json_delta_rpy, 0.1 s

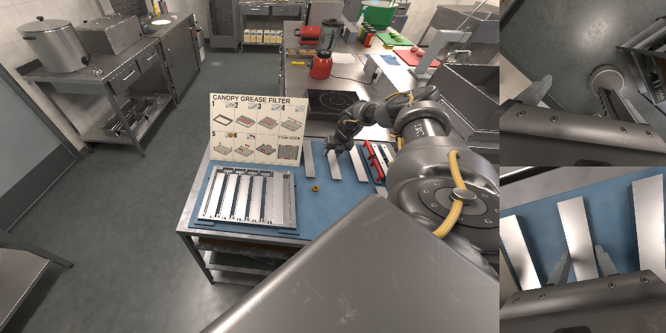R 446 -761 30, 19 -17 -97, -66 -75 0, 46. L 417 475 326, 0 0 -100, 0 -100 0, 110. Base. Head -35 48. Camera 114 -45 698, 55 -38 -74, -57 -82 0

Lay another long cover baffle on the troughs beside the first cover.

{"right": {"grip": 0.06}}
